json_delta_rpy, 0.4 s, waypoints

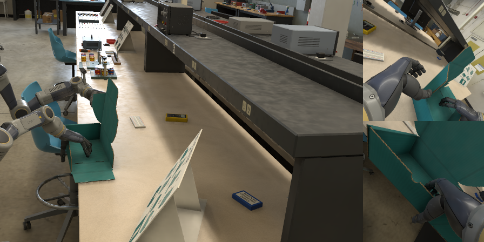R 418 -156 890, 8 1 -100, 95 29 8, 88, tips 15 -4 125, 21 100 126, 3 99 123, -12 91 122, -27 89 109. L 561 78 1031, -15 -96 -25, -99 14 3, 52, tips 14 -12 125, 21 -79 125, 4 -79 125, -13 -79 122, -28 -81 109. Base. Camera 278 -1758 1623, 33 88 -33, 94 -33 7

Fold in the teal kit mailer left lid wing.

{"right": {"position": {"x": -3.0, "y": -2.8, "z": -17.4}, "rotation": {"roll": -1.1, "pitch": 4.4, "yaw": -0.3}, "grip": 0.76, "thumb": {"thumb_x": -0.1, "thumb_y": 0.5, "thumb_z": 0.1}, "index": {"index_x": 0.4, "index_y": -0.4, "index_z": 0.2}, "middle": {"middle_x": 0.8, "middle_y": -9.6, "middle_z": 2.9}, "ring": {"ring_x": -0.1, "ring_y": 0.2, "ring_z": 0.0}, "little": {"little_x": -0.7, "little_y": 2.8, "little_z": -1.5}}, "left": {"position": {"x": -20.9, "y": -29.8, "z": 5.0}, "rotation": {"roll": 0.2, "pitch": 0.1, "yaw": -0.2}, "grip": 0.49, "thumb": {"thumb_x": 1.0, "thumb_y": -4.0, "thumb_z": -1.0}, "index": {"index_x": 0.0, "index_y": -0.2, "index_z": 0.0}, "middle": {"middle_x": 0.0, "middle_y": -0.1, "middle_z": 0.0}, "ring": {"ring_x": 0.0, "ring_y": 0.6, "ring_z": 0.1}, "little": {"little_x": 0.1, "little_y": 0.8, "little_z": -0.1}}, "base": {"forward": 0.6, "left": 0.0, "turn_left": 0.0}}
